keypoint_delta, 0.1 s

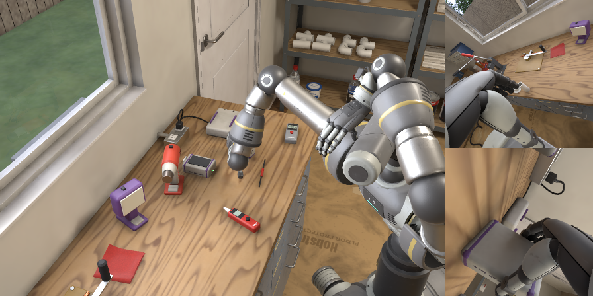R 52 1111 1466, 59 28 75, -79 0 62, 73, tips 13 -5 105, 18 80 106, 3 80 105, -11 80 102, -24 85 88. L 256 689 899, 0 100 0, 92 0 40, 81, tips 13 10 103, 18 -89 104, 3 -89 105, -11 -90 102, -24 -88 86. Camera 1179, -2 61 79, 100 3 0

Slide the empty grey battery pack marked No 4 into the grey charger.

R500498500488500510513499490t500518502i500492501m500495500r500496500l500497501 L500500500
